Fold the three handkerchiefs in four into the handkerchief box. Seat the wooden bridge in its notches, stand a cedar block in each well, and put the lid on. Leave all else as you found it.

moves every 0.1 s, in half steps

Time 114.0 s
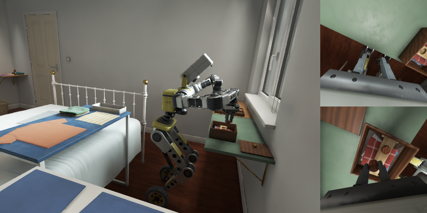C515 R632604555500600502403501475027e584556500 L626595623500600500488500401040e638542695

R487514554520500492500
R489522558526500490500
R492534542528500489500
R496542520526500488500
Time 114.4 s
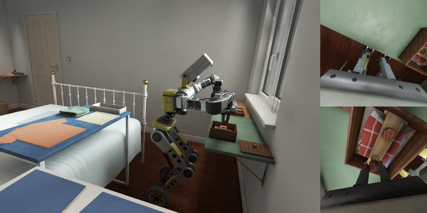C515 R630610566509597521404514477027e582562498 L626595623500600500488500401040e638542695

R495538506517500493500
R498526501
R499514498
R499506496
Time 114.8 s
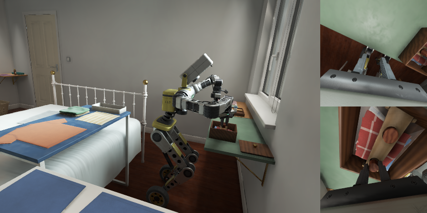C515 R629615566511596526404517477027e579567495 L626595623500600500488500401040e638542695

R498502494
R498502494496500501500
R499504498483500507500
R501506504472500511500
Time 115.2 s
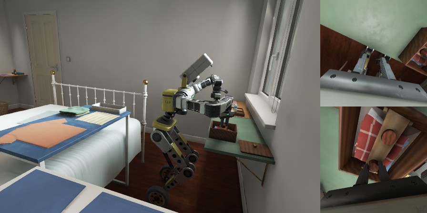C515 R629615565509597521404514476027e580566497 L626595623500600500488500401040e638542695

R502508506466500512500
R501510504469500514500
R502508501480500508500
R501506502
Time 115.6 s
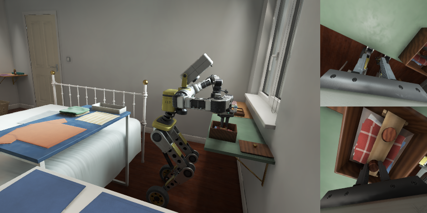C515 R629618566500600499403500475027e591562505 L627595623500600500488500401040e638542695

R500504500
R500502500500500500513
hold
hold
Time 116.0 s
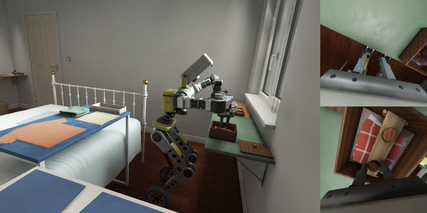C515 R629618566500600499403500475040e591562506 L626595623500600500488500401040e638542695

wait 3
R500496500
R500480500
R499458498e496474499
R503438491500496500500e491464499
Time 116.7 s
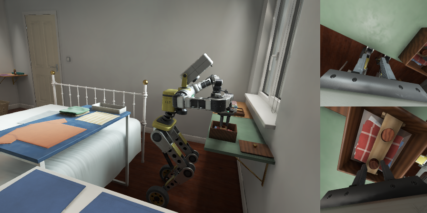C515 R629613566500600499403500475040e591559506 L627595623500600500488500401040e638542695

R511432480500492500500
R521454460498482499500
R530480443494472495503
R536496433494468494500
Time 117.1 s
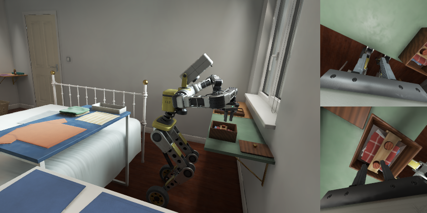C515 R633603560501600498406501465040e587555504 L626595623500600500488500401040e638542695

R536500428494466494500
R538502428494466494500
R538502428494466494500
R536500428492466494500
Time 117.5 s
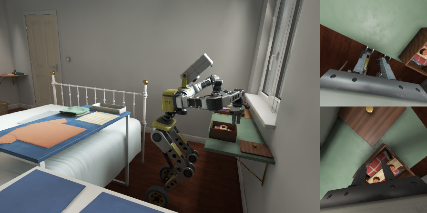C515 R642603542508600495420503440043e583557499 L626595623500600500488500401040e638542695

R536500428493466496500
R539502429494466495500
R539502429494466494503
R539500429494464494500
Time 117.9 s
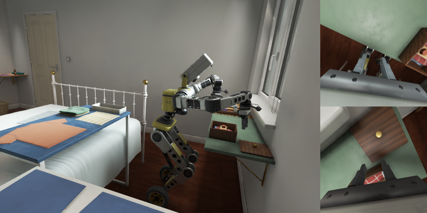C515 R650603526513599493438502421046e580559497 L626595623500600500488500401040e638542695

R537500430494464494500
R536504434494466494500
R532512440494468494500
R524538457494478495500
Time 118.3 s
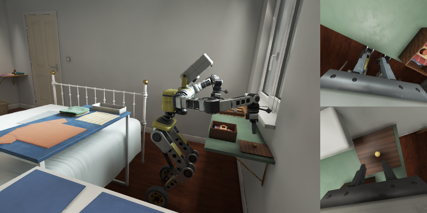C515 R657604513519598493458501409046e579561496 L626595623500600500488500401040e638542695

R515560473497490497500e499518496
R507558488
R501542496
R500524500
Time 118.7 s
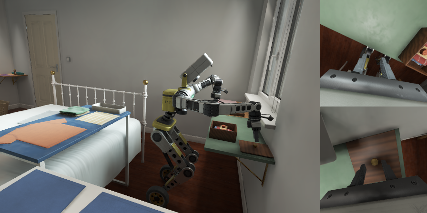C515 R660616508521598492465500406046e578565495 L626595623500600500488500401040e638542695

hold
hold
R500500500500498500500
hold
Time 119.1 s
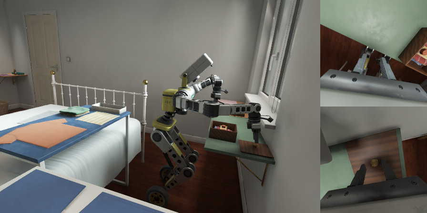C515 R660617508521597492466500406046e578565495 L626595623500600500488500401040e638542695

hold
R500520500
R501540498
R503546495
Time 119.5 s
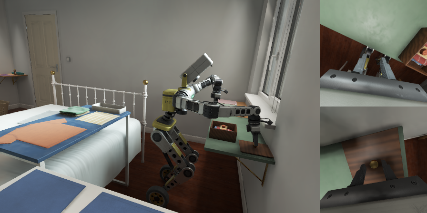C515 R660623507521598492466500406046e578567495 L626595623500600500488500401040e638542695

R503536497499500498500
R502520499
R500506500
hold
R500500500500500500463
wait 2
R500500500
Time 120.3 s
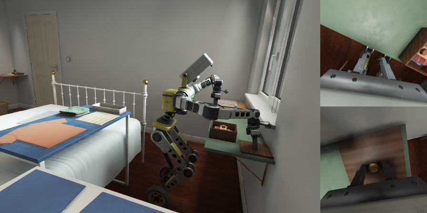C515 R660626507522597492466500406046e578569495 L626595623500600500488500401040e638542695

hold
hold
hold
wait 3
R500498500
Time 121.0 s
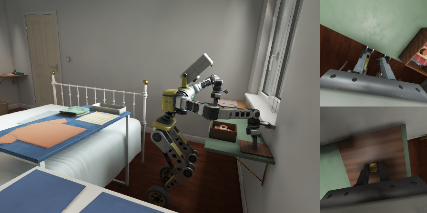C515 R660626507522597492466500406025e578569495 L626595623500600500488500401040e638542695

R500482500
R498460501
R498432501
R497410503
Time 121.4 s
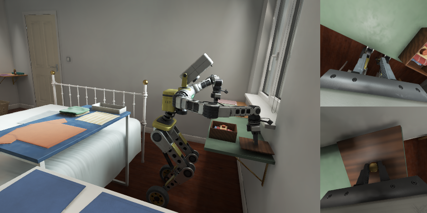C515 R660619507521597492466500406025e578566495 L626595623500600500488500401040e638542695

R491402511
R483406526
R470438545
R461472558
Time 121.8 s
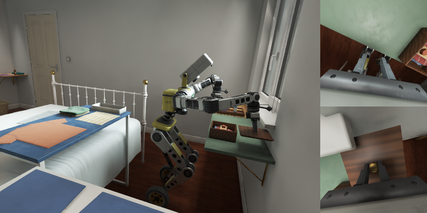C515 R657601511522597492466500406025e577559495 L627595623500600500488500401040e638542695

R465492550
R477496534
R489500518
hold
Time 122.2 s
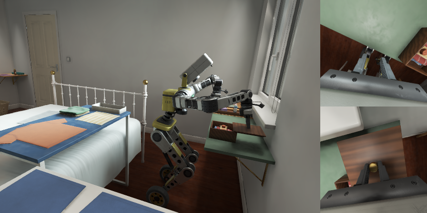C515 R651599521522597492466500406025e575558494 L626595623500600500488500401040e638542695

hold
hold
R488498516
R473498535499502502500
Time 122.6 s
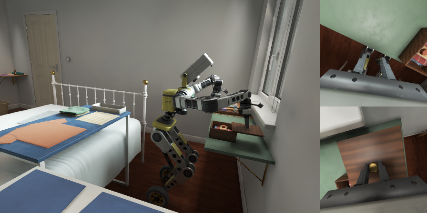C515 R649600523521597492465500406025e575558494 L627595623500600500488500401040e638542695

R459498557
R447498573499502502500e501486504
R441498579499502504500e507480508
R439500581497500505500
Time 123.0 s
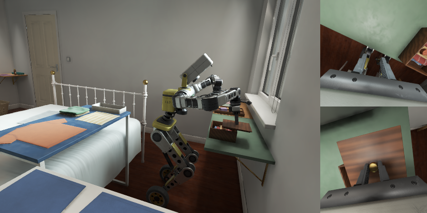C515 R637600539519598490464498407025e575556495 L626595623500600500488500401040e638542695

R441500581497500505500
R442500578499502504500
R454506562
R467514544501500502500
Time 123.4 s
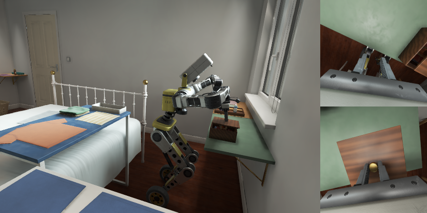C515 R627600553517598489463496407025e580553498 L626595623500600500488500401040e638542695

R482522524501500502500
R495528510
R501520502
R502506499
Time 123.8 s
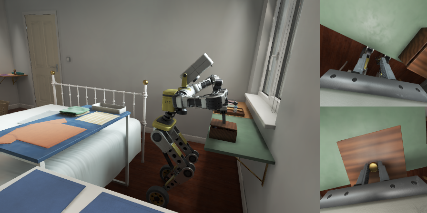C515 R625606557516598489463496407025e582555499 L626595623500600500488500401040e638542695

R505498503
R509498503
R509500503
R507500504
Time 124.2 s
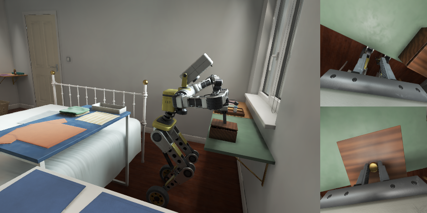C515 R626606557516598489463496407025e583555500 L626595623500600500488500401040e638542695

R506500505501500498500
R505502503501500496500
R502504499502500493500
R500506500502500493500
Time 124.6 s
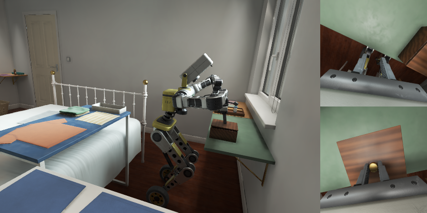C515 R627607557519598490463498407025e583556500 L626595623500600500488500401040e638542695

R500506500503500495500
R498506499
R498506499501500498500
R498506501
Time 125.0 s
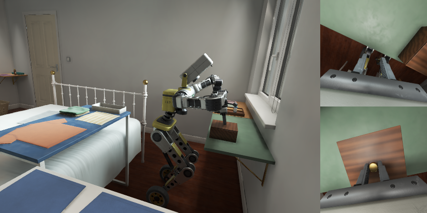C515 R627608557522597492463500407025e581557498 L626595623500600500488500401040e638542695

hold
hold
R498504501501500502504
R496508501501500502512
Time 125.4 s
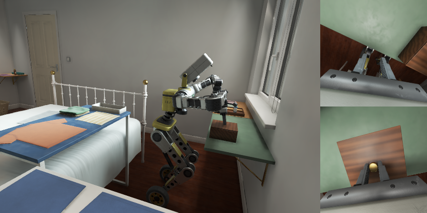C515 R627608557522597492463500407036e581557498 L626595623500600500488500401040e638542695

hold
R499500498500500500509
hold
R500496500
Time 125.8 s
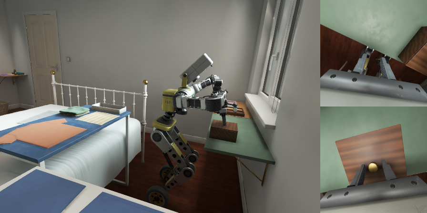C515 R626609557521597492463500407046e581558498 L626595623500600500488500401040e638542695

R501482502
R500464500500500500503
R493444496501500504500
R485432492502500508515
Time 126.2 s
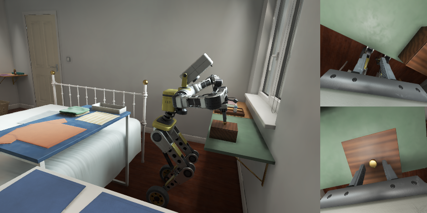C515 R625599557520598492463500407062e580554498 L626595623500600500488500401040e638542695

R473434485506498519500
R464442480511496528506e479478494
R467456481510496526500
R475472487506498519500
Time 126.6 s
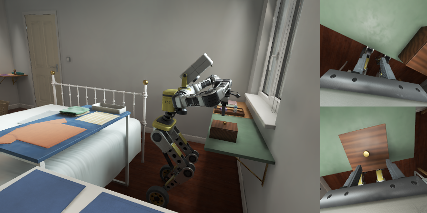C515 R619588553503600499465500406070e576550497 L626595623500600500488500401040e638542695

R488488493
hold
R500500500501500502500
hold
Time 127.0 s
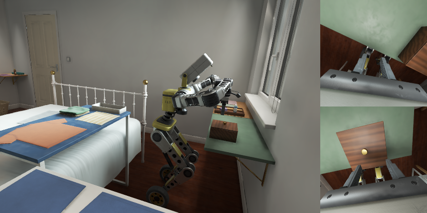C515 R618587553499600500465500406070e576550497 L626595623500600500488500401040e638542695

R500500500500500500500
hold
hold
hold
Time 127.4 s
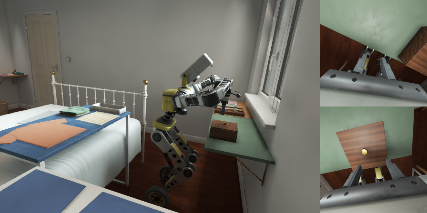C515 R618587553500600500465500406070e576550497 L626595623500600500488500401040e638542695

hold
hold
hold
hold
